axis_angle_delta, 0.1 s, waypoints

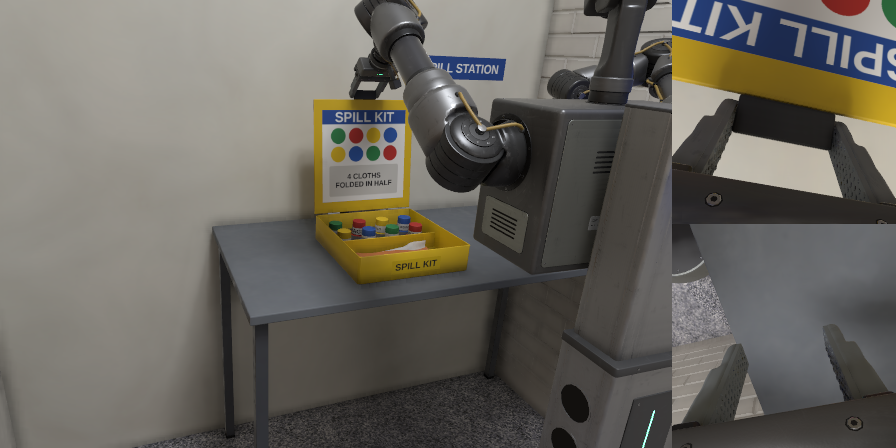R 433 -248 992, 0 0 -100, 100 4 0, 60. L 767 166 1224, 70 3 -71, -5 100 0, 70. Base. Camera -639 727 1340, 89 -31 -33, -31 -95 4

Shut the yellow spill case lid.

right position: 0.1 -0.1 0.0; rotation: -0.57 -0.35 0.74 0.3
left position: -1.5 -0.2 0.2; rotation: -0.22 -0.82 -0.53 0.6; gripper: 6.7
base: 0.0 0.0 0.0
